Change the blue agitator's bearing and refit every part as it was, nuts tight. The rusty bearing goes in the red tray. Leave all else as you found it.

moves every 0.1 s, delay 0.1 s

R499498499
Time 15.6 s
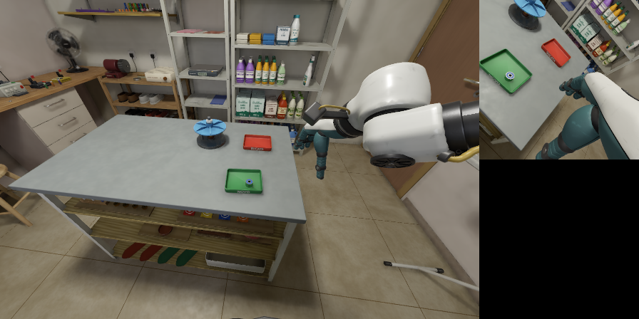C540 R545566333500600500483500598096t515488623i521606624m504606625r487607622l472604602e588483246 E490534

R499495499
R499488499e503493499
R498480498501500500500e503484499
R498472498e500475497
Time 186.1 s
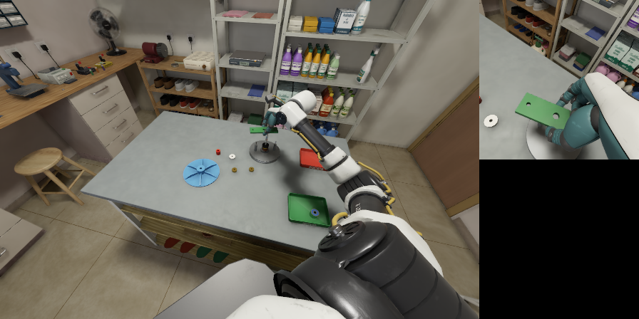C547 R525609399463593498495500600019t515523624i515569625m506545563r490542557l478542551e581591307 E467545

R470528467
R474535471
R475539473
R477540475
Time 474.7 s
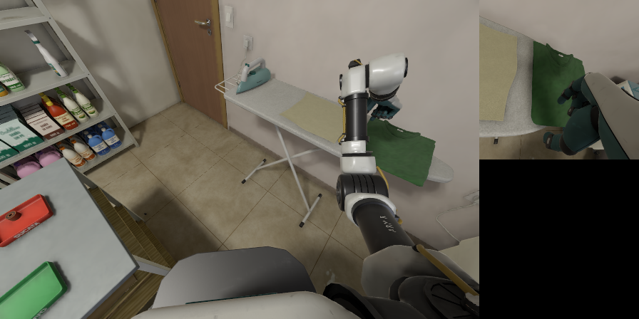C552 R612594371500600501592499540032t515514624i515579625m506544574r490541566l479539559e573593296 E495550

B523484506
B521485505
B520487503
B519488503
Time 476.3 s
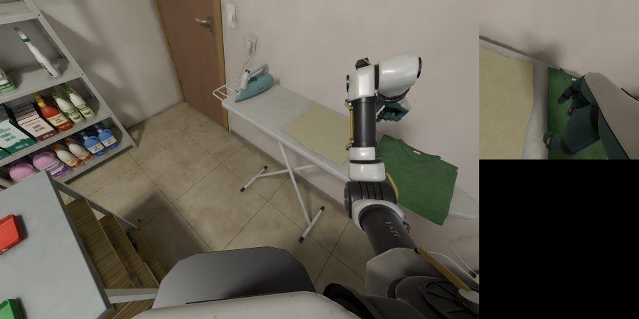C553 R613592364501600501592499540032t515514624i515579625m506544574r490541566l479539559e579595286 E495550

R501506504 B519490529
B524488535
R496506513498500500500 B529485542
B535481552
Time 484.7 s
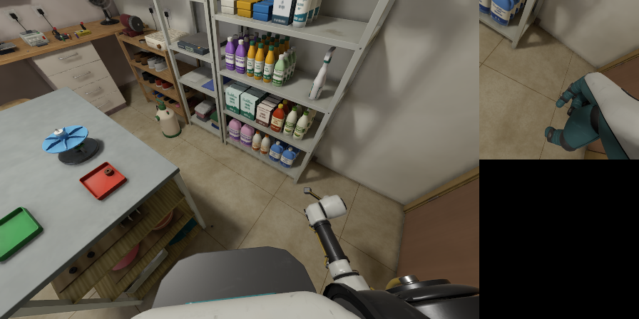C552 R592695324491599490567513573021t515522625i515572626m506544574r490540566l478539560e570625234 E495550

R482540466499494502500
R482540467499494502500
R483537469499494501500
R487529475499495501500
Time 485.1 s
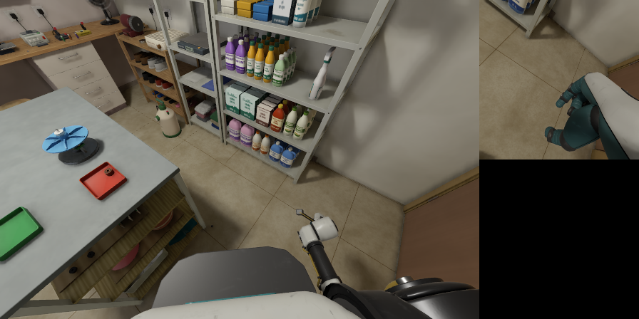C552 R585712311490599487560516578021t515522625i515572626m506544574r490540566l478539560e564626226 E495550

R491521482499497501500
R495510491
hold
hold
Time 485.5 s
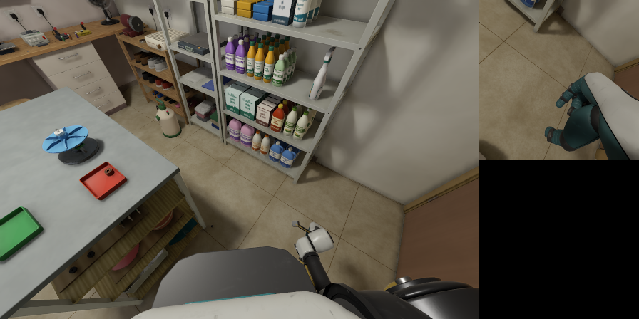C552 R582720304490598486557517580021t515522625i515572626m506544574r490540566l478539560e560627224 E495550

hold
hold
R499499501
R499499502
R499499502
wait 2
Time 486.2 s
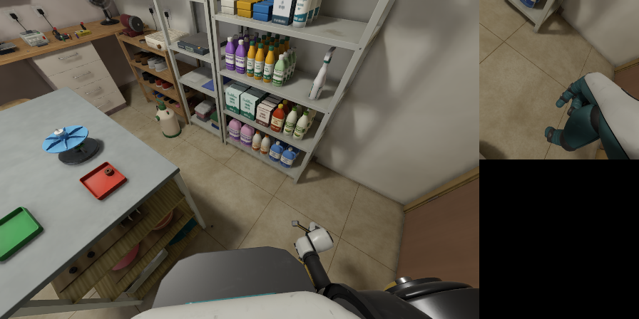C552 R581720305490598486557517580021t515522625i515572626m506544574r490540566l478539560e560627224 E495550

hold
R500501500
R500504500e501505501
R499508500e501510500
R499513500e501515499
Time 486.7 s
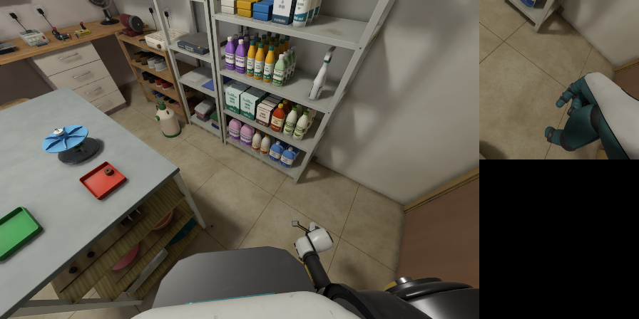C552 R582720305490598486557517580021t515522625i515572626m506544574r490540566l478539560e560626224 E495550

R499516500e501518499
R500519500e502521500
R500522500e501523501
R500525500e500523503
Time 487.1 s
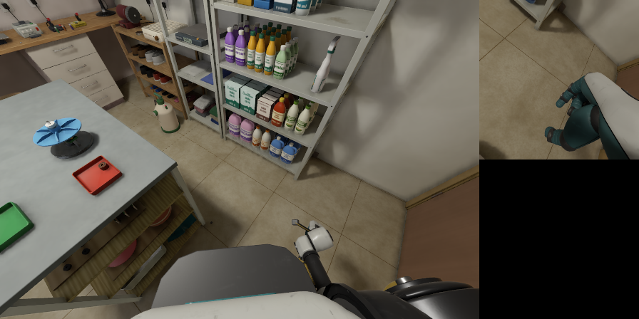C553 R582720302490598486557518580021t515522625i515572626m506544574r490540566l478539560e561625222 E495550

R499526500e500522504
R499523500e500522502
R499520499499500500500e501522500
R500519499e502522499
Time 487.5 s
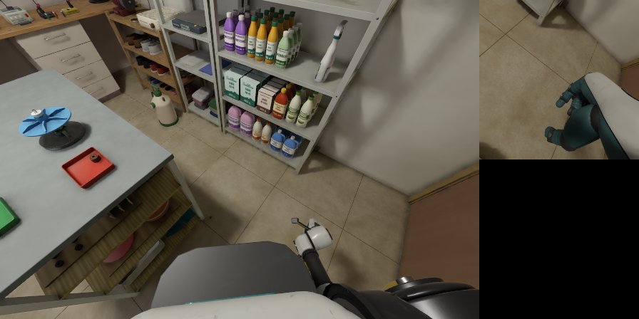C555 R582721299490598486557518580021t515522625i515572626m506544574r490540566l478539560e561624219 E495550

R500522499e501522501
R500521500e501522501
R499521500e501522501
R500520500e502522500
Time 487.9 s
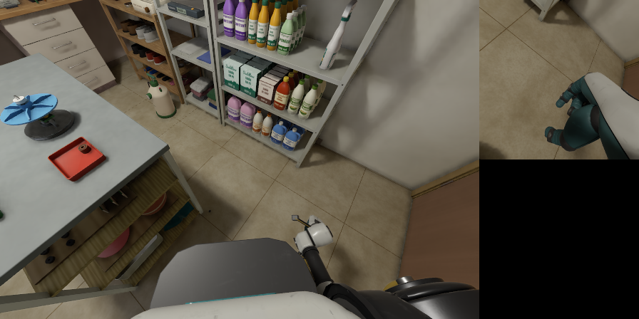C557 R583719294490598485557518580021t515522625i515572626m506544574r490540566l478539560e561623215 E495550

R500522499e501522500
R500520500e502522500
R499520500e502522500
R499521500e501522500
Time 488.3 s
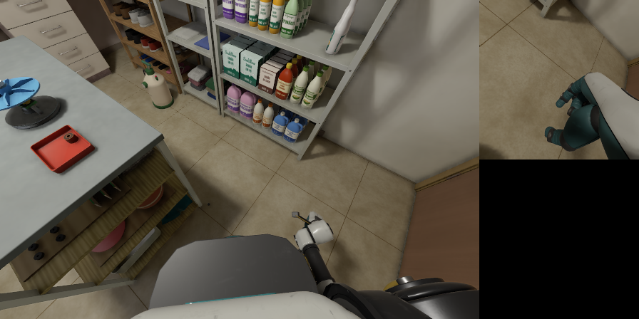C559 R583718289490598485557518580021t515522625i515572626m506544574r490540566l478539560e562621210 E495550

R500521499e501522500
R500520500e502522500
R500521499e502522501
R499520499e502521500
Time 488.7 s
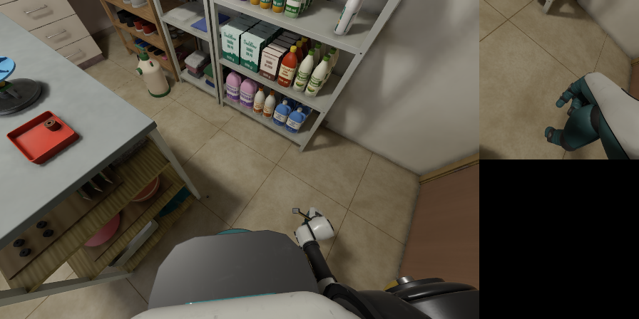C562 R584716284490598485557518580021t515522625i515572626m506544574r490540566l478539560e563619205 E495550

R499520500e501522501
R499520500e502522500
R500520499e503522500
R500521499e502522500
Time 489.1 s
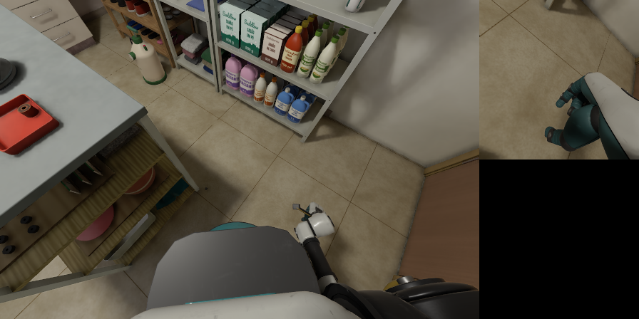C565 R584713278490598485557518580021t515522625i515572626m506544574r490540566l478539560e564616199 E495550

R500520499e502522500
R500520500e502522500
R500520500e503522500
R499520500e503522500
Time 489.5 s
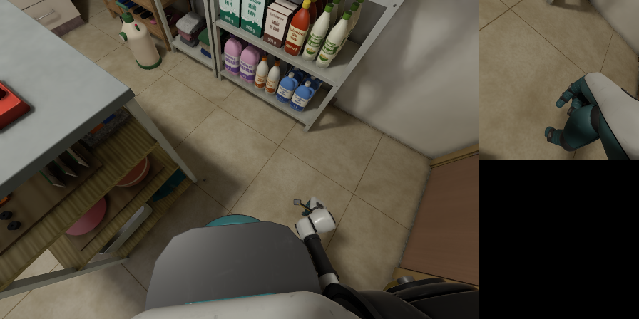C569 R585710271490598485557518580021t515522625i515572626m506544574r490540566l478539560e566612193 E495550

R499519500e503522500
R500519500e503522500
R500519500e503522500
R500521499e503522500
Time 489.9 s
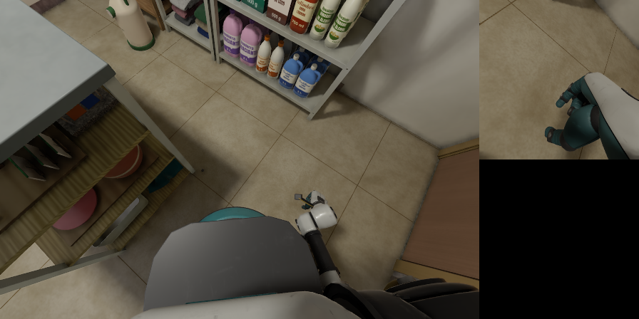C572 R585705265490598485558518580021t515522625i515572626m506544574r490540566l478539560e567608186 E495550

R499520500e503522500
R500519501e504522500
R500517501e505521500
R500516501e505520499
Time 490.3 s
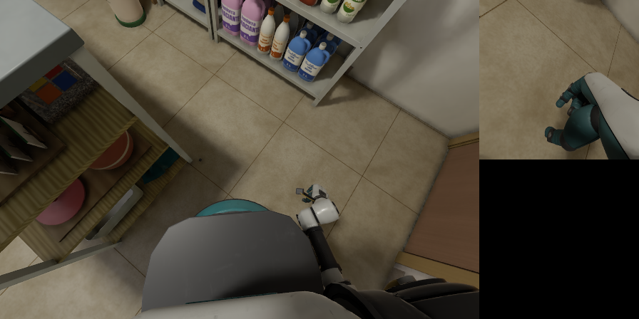C577 R586699258490598485558518579021t515522625i515572626m506544574r490540566l478539560e569603178 E495550

R499512501e506518499
R499508502e504513499
R500504502501500500500e502508500
R500501502
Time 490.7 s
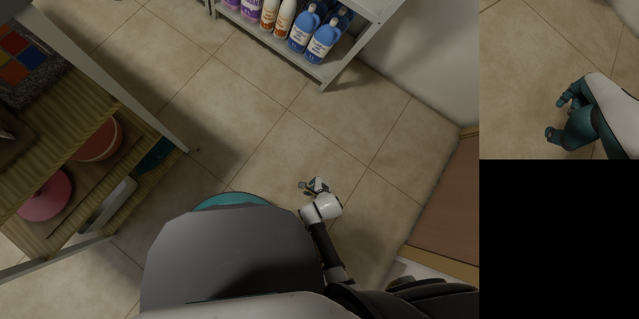C580 R586692252490598485558518579021t515522625i515572626m506544574r490540566l478539560e571597171 E495550

R500500500
hold
hold
hold
hold
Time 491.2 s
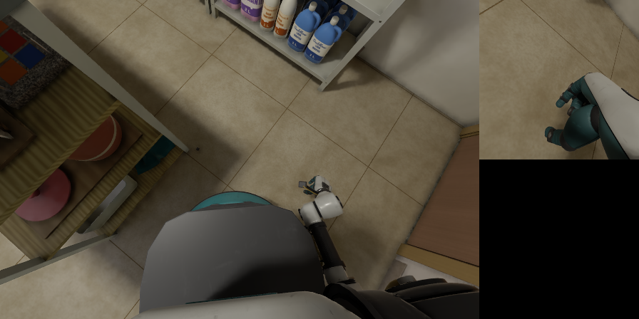C580 R586692253490598486558518579021t515522625i515572626m506544574r490540566l478539560e572598172 E495550

R497504499500497501500
R494511499500495502500
R490520498500491504500
R488526498499489505500
R486530498499487506500
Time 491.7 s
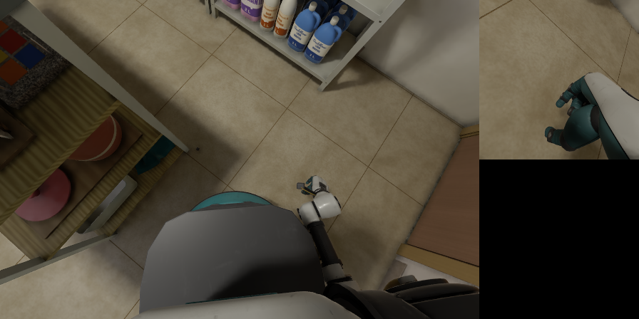C580 R584697253488598485552519583021t515522625i515572626m506544574r490540566l478539560e570599173 E495550

R485531499499486507500
R485531498499486507500
R487528499499487506500
R490521499499490504500
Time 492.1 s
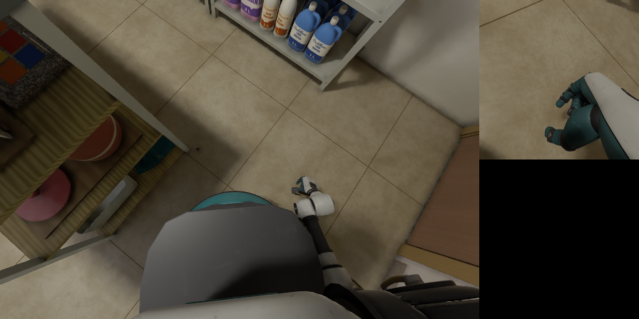C580 R578709252482596480533525591021t515522625i515572626m506544574r490540566l478539560e567604180 E495550

R493514499499493503500
R496507498
hold
hold
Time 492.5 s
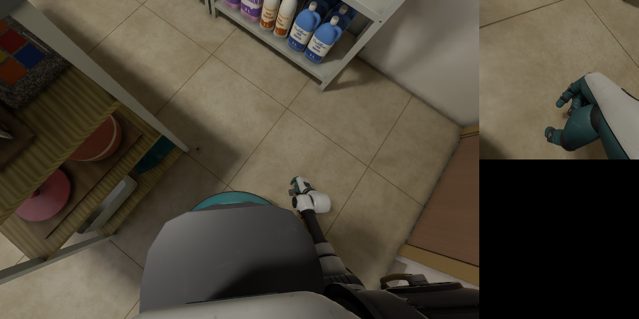C580 R575716252480595477523527594021t515522625i515572626m506544574r490540566l478539560e566607185 E495550

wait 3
R500498499
hold
R500499499
R500499499
hold
hold
B500500502
B501498507
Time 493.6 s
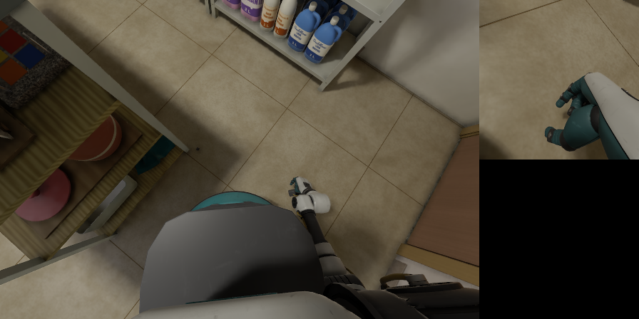C580 R575716251480595477523527593021t515522625i515572626m506544574r490540566l478539560e566607185 E495550

B503497514
B504495522
B505493530
B506492537
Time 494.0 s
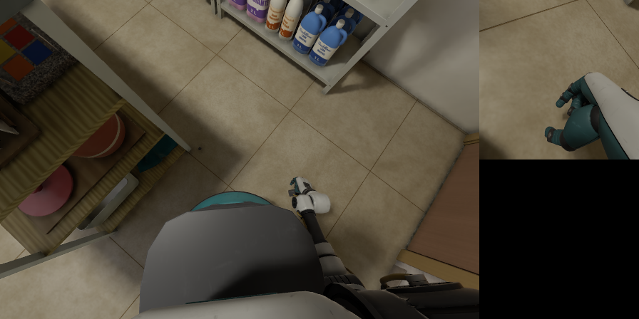C580 R575717251480595477523527593021t515522625i515572626m506544574r490540566l478539560e566607185 E495550

B508491544
B509489551
B510488557
B511487562
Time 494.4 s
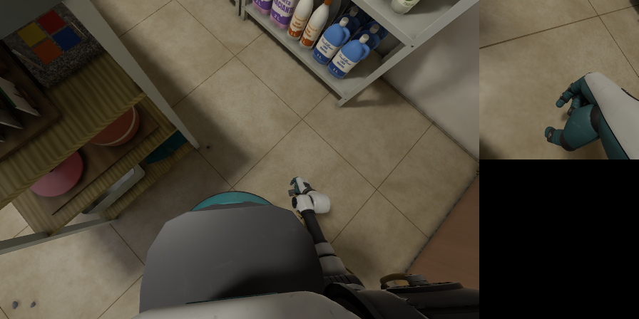C580 R575716251480595477523527593021t515522625i515572626m506544574r490540566l478539560e566607185 E495550

B512486568
B513484573
B513484575
B514484578
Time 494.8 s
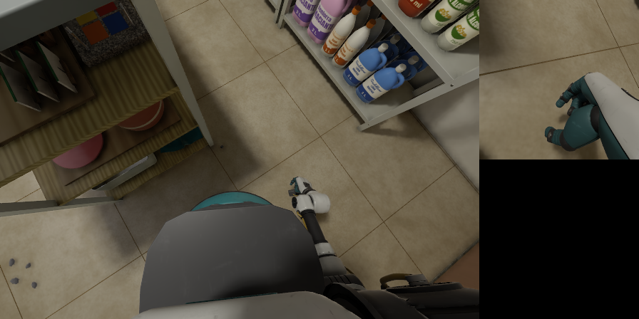C580 R575717251480595477523527593021t515522625i515572626m506544574r490540566l478539560e566607185 E495550

B515483582
B515482583
B515482585
B515483584
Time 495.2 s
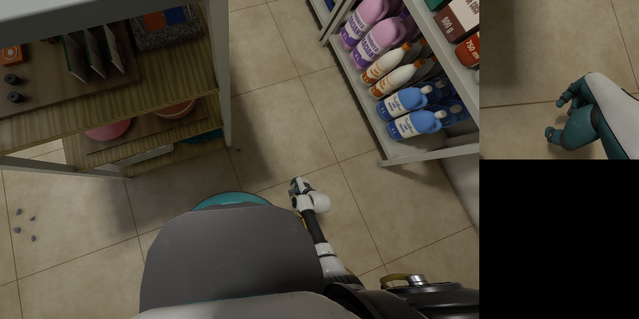C580 R575717251480595477523527593021t515522625i515572626m506544574r490540566l478539560e565607185 E495550

B515483584
B515483583
B515483582
B514483580
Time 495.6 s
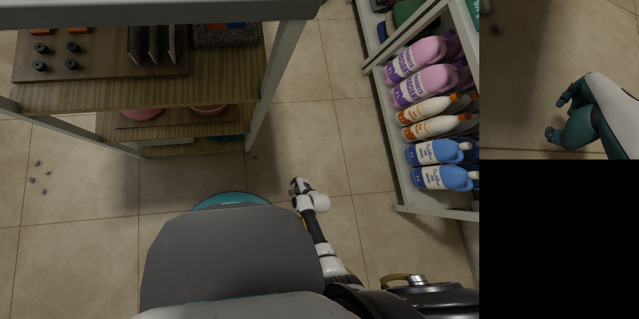C580 R575717251480595477523527593021t515522625i515572626m506544574r490540566l478539560e565607185 E495550

B513484576
B513484573
B512486568
B511487564
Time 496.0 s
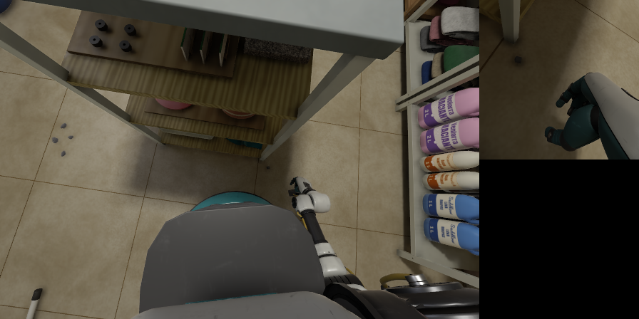C580 R575717251480595477523527593021t515522625i515572626m506544574r490540566l478539560e565607185 E495550

B510488557
B509489551
B508490544
B506492538
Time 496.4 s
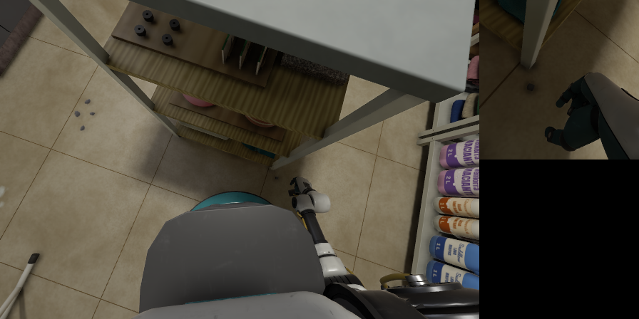C580 R575717251480595477523527593021t515522625i515572626m506544574r490540566l478539560e565607185 E495550

B505493531
B504495523
B503496516
B501498508
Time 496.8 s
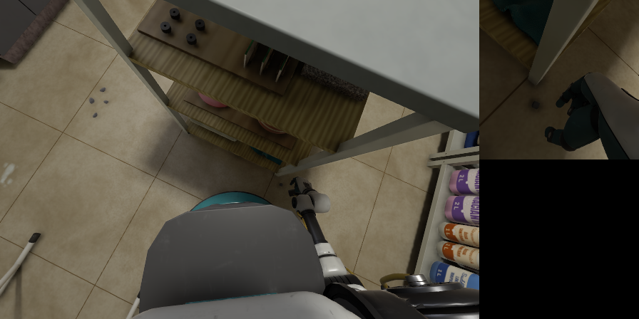C580 R575716251480595477523527593021t515522625i515572626m506544574r490540566l478539560e565607185 E495550

hold
hold
B501500501
B507497504
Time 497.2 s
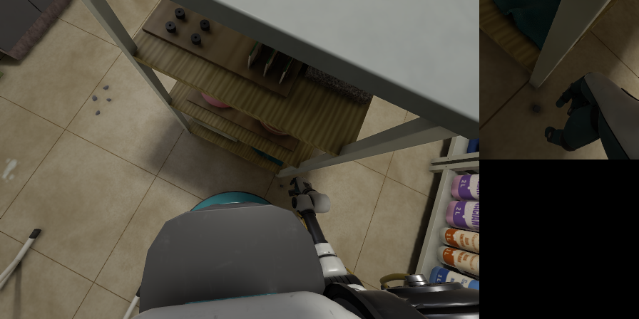C580 R575716251480595477523527593021t515522625i515572626m506544574r490540566l478539560e565607185 E495550

B515495507
B519494508
B514496506
hold
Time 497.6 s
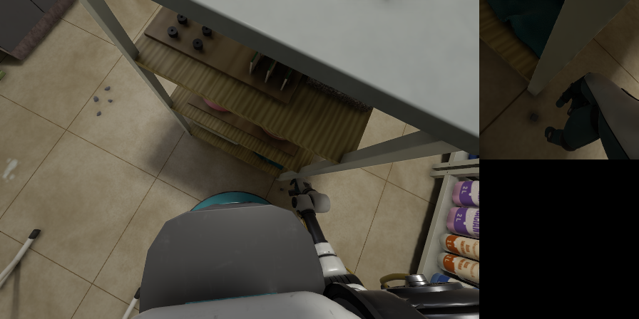C580 R575717251480595477523527593021t515522625i515572626m506544574r490540566l478539560e565607185 E495550

hold
hold
hold
hold
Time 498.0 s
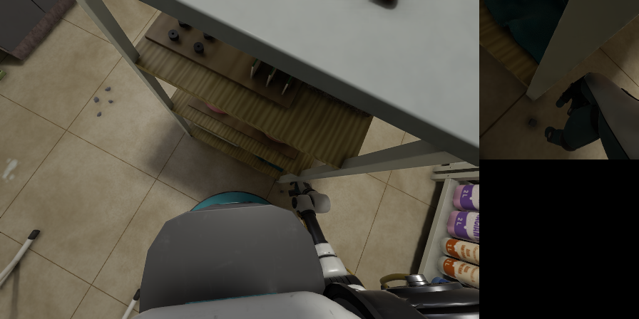C580 R575716251480595477523527594021t515522625i515572626m506544574r490540566l478539560e566607185 E495550

hold
R500499500t500502500i500497500
R498505498t500505499i500495499m500500499r500500499
R496511496t500510498i501490498m500500498r500500498l501500498
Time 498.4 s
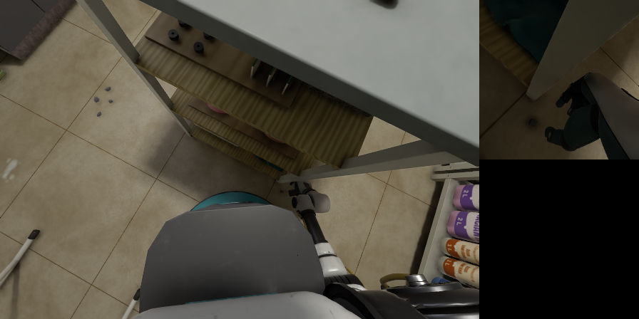C580 R575717251480595477523527593020t515522625i515572626m506544574r490540566l478539560e565607185 E495550

R494515495500499500500t500501500i500499500m499500500r500499500l501500500
R494516496m500500501r500500501
R495516496m500500501r500500501l500500501
R496515496
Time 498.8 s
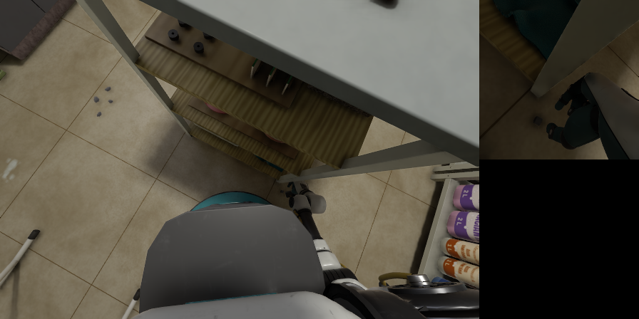C580 R573723250480595477522528594014t515526624i515568625m506544574r490540566l479539559e563609189 E495550

R497512497t500499500
R497510498
R498509498
R498509498
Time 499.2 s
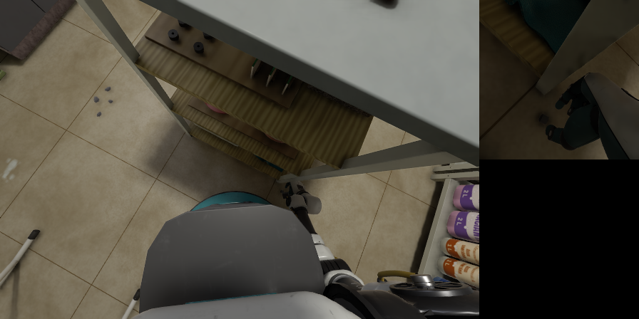C580 R572729248480595477522528594016t515525624i515569626m506544574r490540566l479539560e560611193 E495550

R498509498
R498509498
R499508498
R499508498
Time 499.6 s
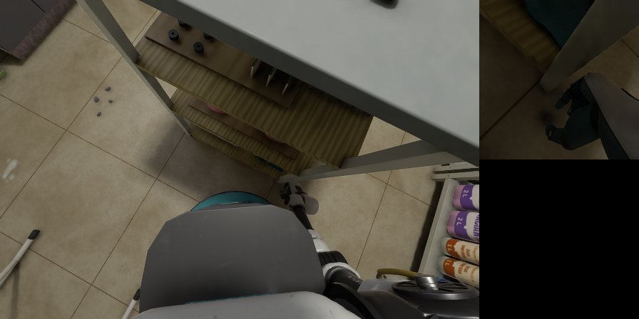C580 R571733248480595477522528594016t515525624i515569626m506544574r490540566l479539560e559612198 E495550

R499504499
hold
hold
hold
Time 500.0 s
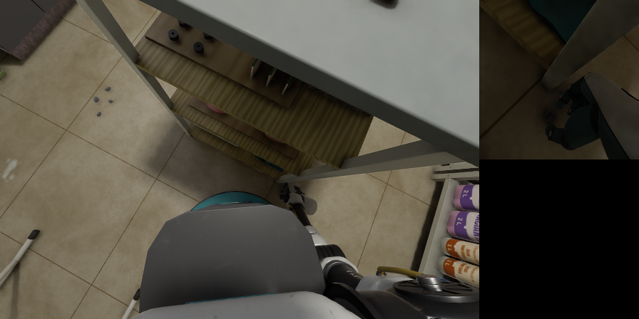C580 R571736247480595477522527594016t515525624i515569626m506544574r490540566l479539560e559613201 E495550

R500499500501499500500t500503499i500496499
R500500500502499499500t501509498i501490498m500500498r500500498l500500498
R500501500503500499500t500504499i500496499m499500500r500500499l500500499
R499502499503500499500t500509498i501491498m500500498r500500498l500500498
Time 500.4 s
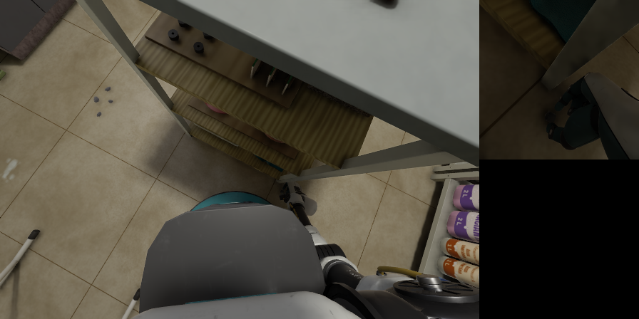C580 R571736247481596478521526594008t516530623i516563624m506544573r490540565l479539559e559613201 E495550

R499502500503500499500t499496501i499505501m500500501r500500501l500500501
R500501500503499499500
R499501500503500499500
R500500500503500499500
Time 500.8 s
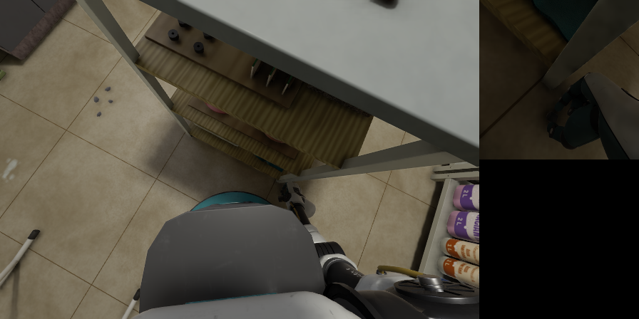C580 R571738247482597482521522595011t515528624i515566625m506544574r490540566l478539559e558613203 E495550

R499501500503500500500
R500501500
R500501500
R500501500
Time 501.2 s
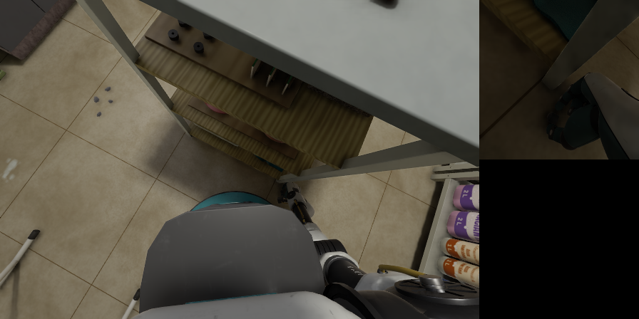C580 R570739247482597485521518596013t515527624i515567625m506544574r490540566l478539560e560613204 E495550

R501502500
R500502500
R499497499
Ri499504501
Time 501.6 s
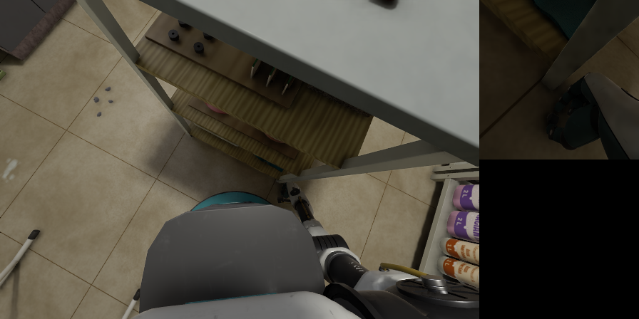C580 R571740248482597486521518596012t515527624i516564624m506544574r490540566l478539560e561614207 E495550

hold
R500498501
hold
hold
